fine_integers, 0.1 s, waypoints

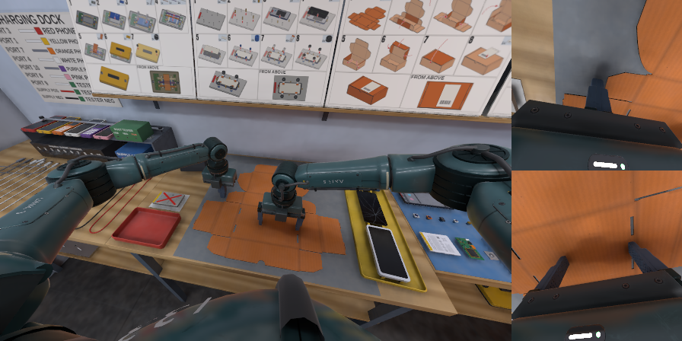R 436 -4 15, 0 0 -100, 1 -100 0, 110. L 528 219 12, 1 0 -100, -2 -100 0, 0. Base. Camera 111 15 510, 75 14 -65, 18 -98 0
43552,-377,1485,-31415,-128,39,10971,52829,21934,1207,-31375,265,-116,0,0,0,0

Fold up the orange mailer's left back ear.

43496,-597,497,-31328,-86,191,11000,52754,21060,1508,-31295,111,-24,0,-73,5,-3
